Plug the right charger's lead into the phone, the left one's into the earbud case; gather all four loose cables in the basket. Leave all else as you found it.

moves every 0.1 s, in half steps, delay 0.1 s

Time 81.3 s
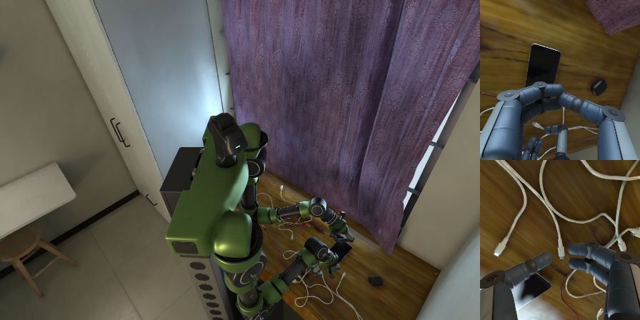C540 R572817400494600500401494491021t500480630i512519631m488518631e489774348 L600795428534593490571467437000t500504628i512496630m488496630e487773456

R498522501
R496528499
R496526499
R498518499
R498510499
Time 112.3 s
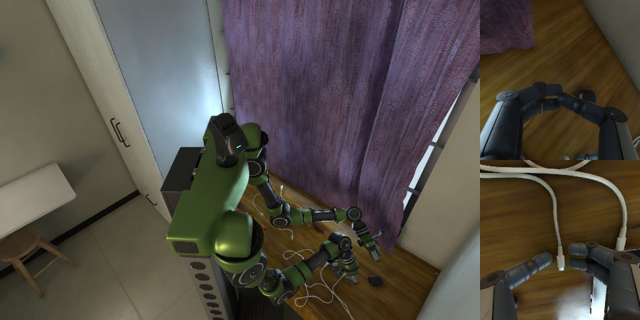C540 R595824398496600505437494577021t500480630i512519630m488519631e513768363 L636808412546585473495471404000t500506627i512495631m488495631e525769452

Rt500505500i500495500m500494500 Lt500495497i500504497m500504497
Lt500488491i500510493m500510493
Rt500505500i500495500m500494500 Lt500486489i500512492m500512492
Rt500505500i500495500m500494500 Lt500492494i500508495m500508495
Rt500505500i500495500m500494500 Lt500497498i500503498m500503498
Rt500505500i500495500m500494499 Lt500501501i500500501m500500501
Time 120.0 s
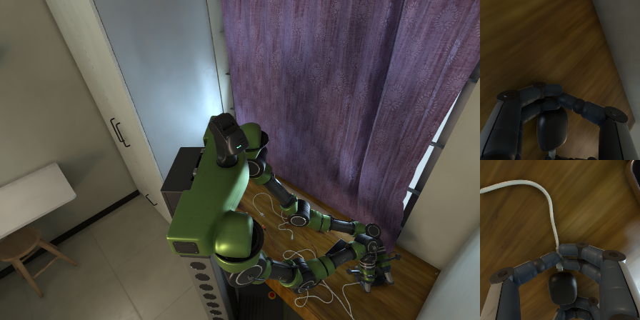C540 R614823390500600506495494600000t500491629i512507630m488509631e534756368 L643821389526587457498457410000t500506627i512495631m488495631e546758445

R508498500 L496496499t500488493i500509494m500510494
R508498500 L494496500t500485488i500513491m500513491
R508498500 L490498499t500490492i500509494m500509494
R510496501t500513490i500495498m500488492 L488500499t500496497i500505497m500505497
R510496501t500514489i500494498m500487491 Lt500499499i500502499m500502499
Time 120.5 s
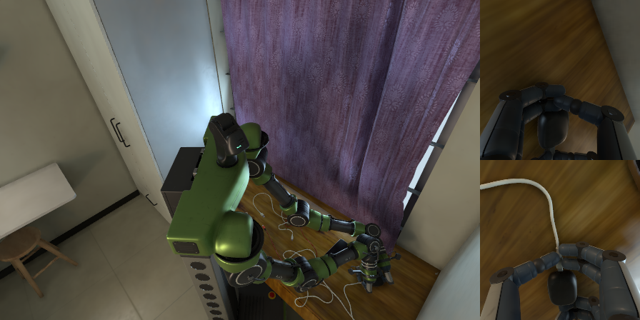C540 R615823390499600506495494600000t500491629i512507630m488509631e536755369 L643821389526587458498457410000t500501624i512498628m488498628e546759445

Rt500516487i500492496m500486490 Lt500503502i500498501m500499501
Rm500485490 Lt500505503i500497502m500497502
hold
hold
R506494502 Lt500501501
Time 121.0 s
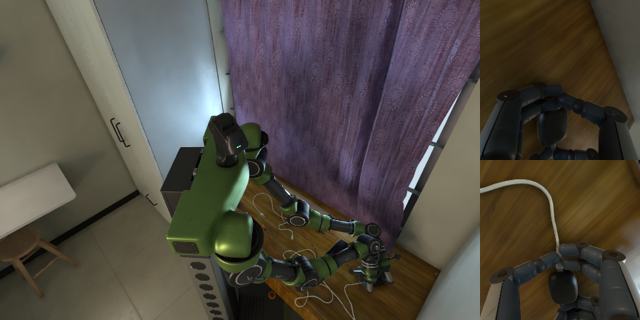C540 R616823390499600506496494600000t500491629i512507630m488509631e537754369 L643820389526587457497457410000t500505627i512495631m488496630e546759445

Lt500498499i500501499m500501499
Lt500491494i500507495m500507496
R510494501 L488504499t500486489i500512492m500511492
R512494501 L486504498t500490493i500509495m500509494
R514494502 L484504498t500496497i500504498m500505497
R516494502 L482504497t500500501i500501500m500502499
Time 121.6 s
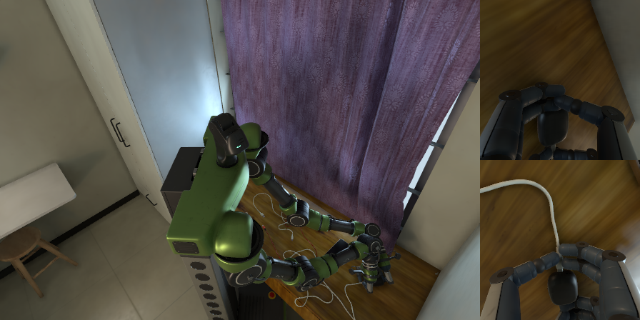C540 R616823390499600506496494600000t500491629i512507631m488509631e537754369 L643820389526587458497457410000t500501624i512498628m488497629e546759445

R516492500 Lt500504503i500497502m500499501
R516492500t500516489i500489492m500486492 L480506497t500504503m500498501
Lm500499500
Rt500513492i500495497m500484491 Lt500502501
hold
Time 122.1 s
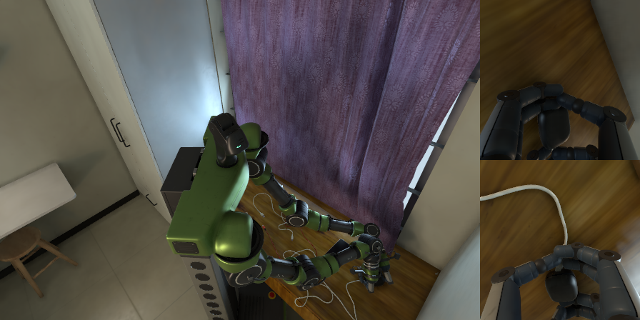C540 R617823390499600506495494600000t500493627i512501627m488510631e539753369 L642820389527587458497457410000t500505627i512495631m488495631e545760445

Lt500498498i500502498m500503497
Lt500491493i500507495m500508494
Lt500486488i500512492m500513490
Rt500513491i500495496m500483490 Lt500489491i500510494m500512491
Lt500494496i500506497m500508494
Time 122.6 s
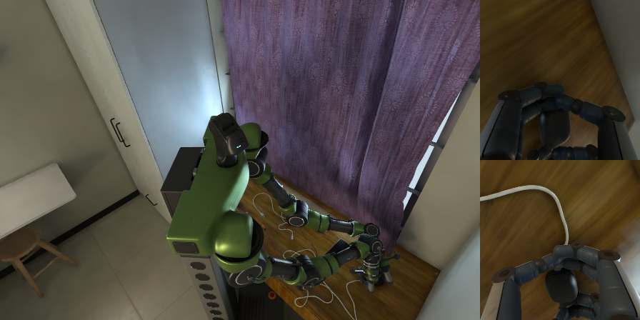C540 R617823390499600506495494600000t500494628i512501627m488510632e539753369 L642820389527587458497457410000t500502624i512498628m488496630e545760445

Lt500498499i500502499m500505497
R510494501 Lt500502501i500499501m500502499
R512494501 L484504498t500505503i500496502m500499500
hold
R514494502 L482504497i500498501
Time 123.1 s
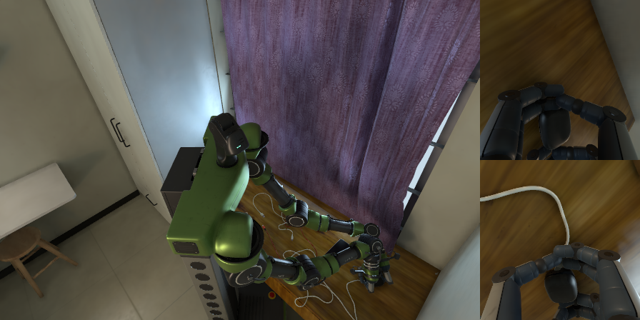C540 R617823390499600506495494600000t500494628i512501627m488510632e539753369 L642820389527587458497457410000t500504625i512496630m488496631e545760445

hold
R516492502t500514490m500484491 Lt500495497i500505498m500505496
Lt500488491i500510493m500511492
Lt500485488i500513491m500515489
Lt500491493i500509494m500512491
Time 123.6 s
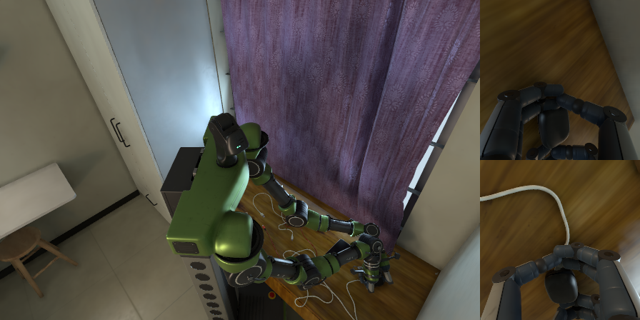C540 R617823390499600505495494600000t500494628i512501627m488510632e539753370 L642820389527586458497457410000t500502625i512497629m488496631e544760445

L480506497t500496497i500505498m500508494
Lt500500501i500501501m500503497
Lt500504503i500498502m500501499
Lt500505503i500496502m500499499
Rt500510493i500497498m500485492 Li500497501m500499499
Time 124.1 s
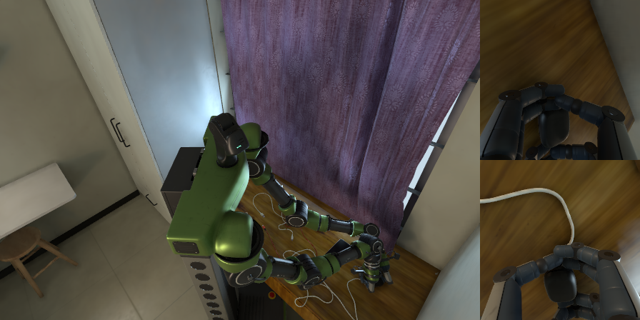C540 R618823390499600506495494600000t500495627i512501627m488510632e539752370 L642820389527586458497457410000t500502625i512497630m488497631e544760445

R515492500t500508495i500498499m500487493
Rt500505497i500500501m500489494 L482508499
R516492500t500503499i500502501m500491496 L480508499t500498499i500503498m500503497
Rt500501500i500503501m500493497 Lt500491494i500509495m500509494
R516492500 Lt500486489i500513492m500513490
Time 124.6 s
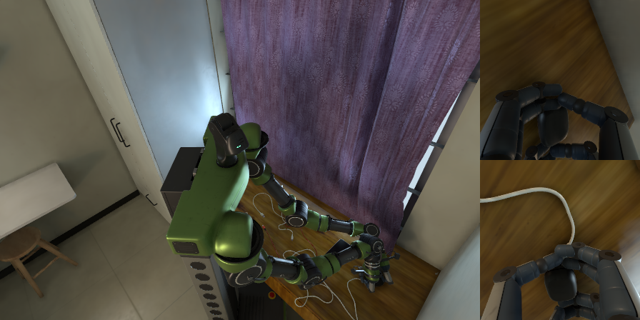C540 R618823390499600506495494600000t500495628i512502629m488510633e540752370 L642820389527586458497457410000t500506627i512495630m488496631e544760445

Lt500488491i500511493
Lt500494496i500506497m500508494
Lt500498499i500502499m500505496
Lt500501501i500499501m500502498
Rt500503498i500499499m500492495 Lt500505502i500497501m500499499
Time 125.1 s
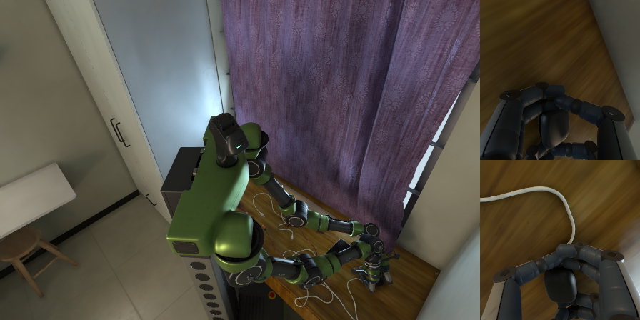C540 R618823390499600505495495600000t500494628i512505629m488510633e540752370 L642820389527586458497457410000t500502625i512498629m488497631e544760445

Lt500504502
Rt500504497i500498499m500491495 Li500498501
Lm500501498
R515492500495500497500t500506497m500490495
R515492500493500496500 Lt500494496i500506496m500507495
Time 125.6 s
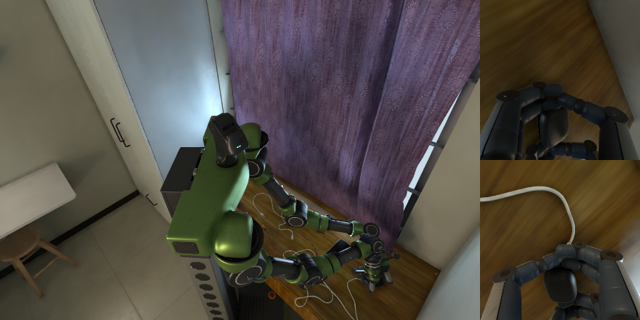C540 R618823390499600505495495600000t500494628i512503628m488510633e540752370 L642820388527586458497457410000t500506627i512495631m488496631e544760445

R514492502493500496500t500506496i500498499m500490494 Lt500487490i500511492m500512491
Lt500486488i500513491m500514489
Rt500507495i500497498m500489493 Lt500492493i500508495m500510492
Lt500496498i500504498m500506495
Rt500508494i500497498m500488493 Lt500500501i500501500m500503497
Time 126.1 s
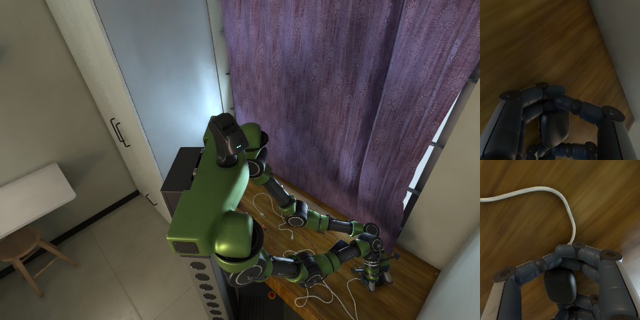C540 R618824390499600501495499600000t500494628i512503628m488510633e541751371 L642820389527586458497457410000t500501623i512499628m488498630e544760445

Lt500504503i500497502m500500499
Rt500509493i500496498 Lt500505503i500497502m500499499
Rt500510493m500487492 Lt500504502
hold
R516490500509502498500
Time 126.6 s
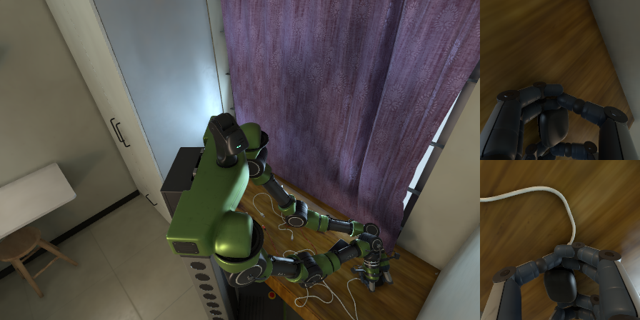C540 R618824390499600501495499600000t500494628i512501628m488510632e541751371 L642820389527586458497457410000t500505626i512495631m488496631e544760445

R516490500521502499500t500511492i500496497m500486491 Lt500497498i500503498m500505496
R517490498533502499500 Lt500490493i500509494m500510493
R516490496538500498500t500512491i500495497m500485491 Lt500485488i500513491m500514489
R516488496542500499500 Lt500489492i500510494m500511491
R518488496542500499500t500513491i500495497m500484490 Lt500494496i500505497m500508494
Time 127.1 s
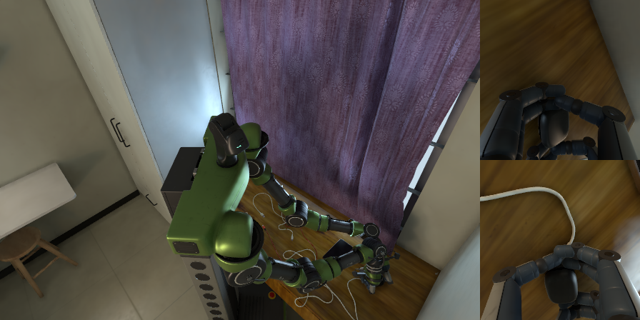C540 R618824390498598518495482598000t500494628i512501627m488510633e539754367 L642820389527586458497457410000t500501624i512499628m488498631e544760445

R517488498533502499500 Lt500499499i500502499m500504496
Rt500513491i500494497m500482489 Lt500502502i500499501m500501498
Lt500505503i500496502m500499499
Li500497502
Rt500514490i500494496
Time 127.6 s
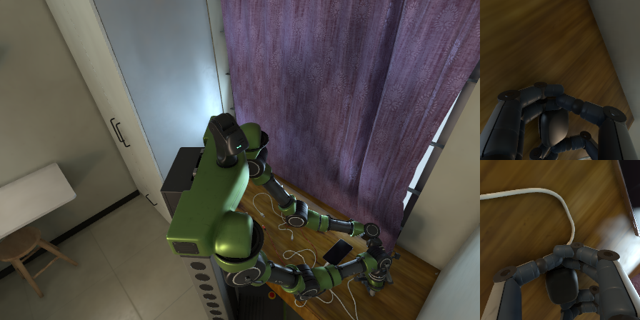C540 R618824390497594534495466594000t500495628i512500627m488511633e537756362 L642819388527586458497457410000t500504625i512496630m488497631e544760445

hold
hold
R516488500495502497500 Lt500498499i500503498m500503497
R516488500488502497500 Lt500491494i500508495m500508494
R518488503485502496500 Lt500486488i500513491m500513490
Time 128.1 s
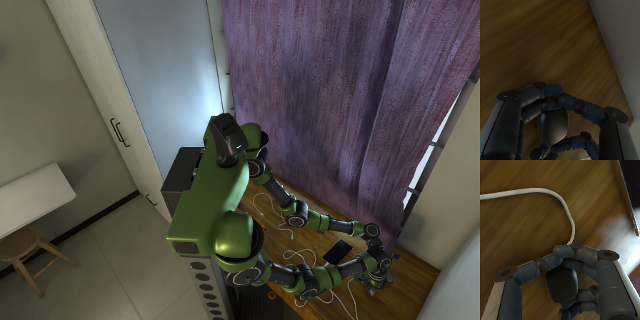C540 R618824390497594533495467594000t500495628i512500627m488511633e537756362 L642820388527586458497457410000t500505626i512496630m488497631e544760445

R518488503483502495500 Lt500488491i500511493m500511491
R518488503481500495500 Lt500493495i500506496m500507494
R516488502480500497500 Lt500497499i500502499m500503498
Lt500501501i500499501m500500499
Lt500505503i500496502m500497501
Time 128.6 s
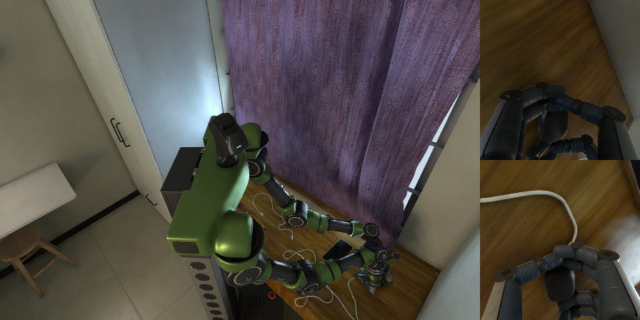C540 R619824390498598520495480598000t500495628i512500627m488511633e538754365 L642819389527586457497457410000t500502624i512498629m488499629e544760445

hold
Li500498501
Lt500502501
hold
R511490499 L480512499i500501500
R505490497 L484512500
R497490497 L488512499
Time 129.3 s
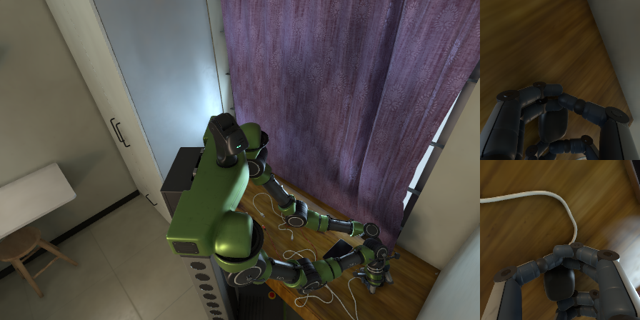C540 R619823390498598518495482598000t500495628i512500628m488511633e539754366 L642819388527586457497456410000t500506626i512495631m488498629e544760445

R488490497 L492512500
R478490498 L496510499
R466492497 L498508499
R459494498t500513491i500495497
R457494497t500509494i500498499m500485492 Lt500498499i500503498m500502499
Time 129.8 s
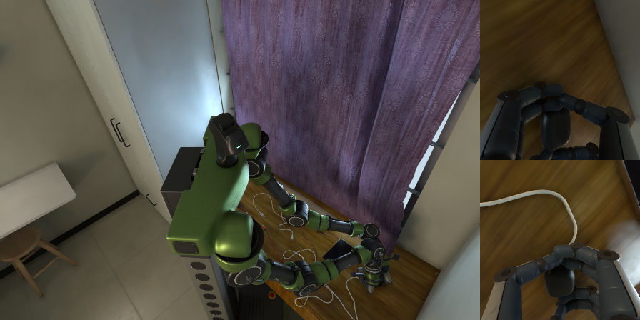C540 R616822390499598519495481598000t500495628i512500628m488510633e535757365 L641821389525587458498457410000t500507626i512496630m488497630e545760445

R461496498t500506496i500501500m500488494 L500496500t500491494i500508495m500507496
R469498498m500489494 Lt500486488i500513491m500512492
R482498499i500499499 Lt500490492i500509494m500509494
Lt500495497i500505497m500504497
Lt500499500i500501500m500501500
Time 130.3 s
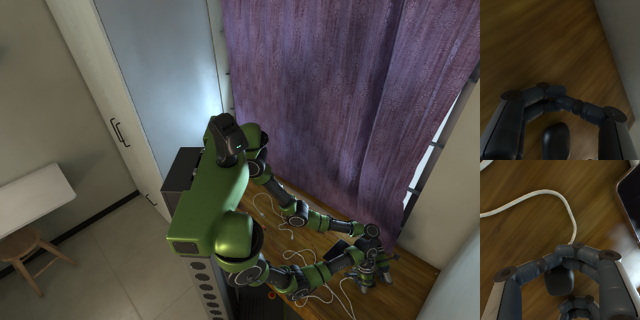C540 R609821390499598519495481598000t500494629i512502628m488510633e529761363 L641821388526587457498457410000t500503623i512500628m488500628e545759445

Lt500503503i500498502m500498502
Lt500504503i500497502m500497502
hold
hold
R500498500
R504500499
